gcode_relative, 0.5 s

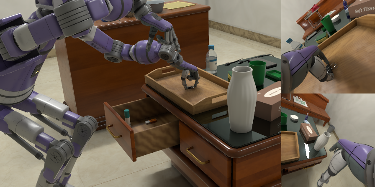R 588 52 505, 0 0 -100, 100 0 0, 72, tips 15 -12 123, 16 105 124, 6 44 75, -10 40 66. L 588 433 206, 2 1 -100, -70 -71 -2, 22, tips 15 -22 124, 15 -73 125, 6 -44 74, -10 -40 66. Camera 995 -1164 880, -36 85 -39, 93 35 -8

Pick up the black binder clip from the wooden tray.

T1 G91 G1 X0.0 Y0.0 Z0.0 A0.0 B0.0 C0.0 S71.9
T2 G91 G1 X0.0 Y0.0 Z0.0 A0.0 B0.0 C0.0 S13.3
T2 M100 (thumb) 0.1 -3.9 0.1
T2 M100 (index) 0.2 4.7 0.1
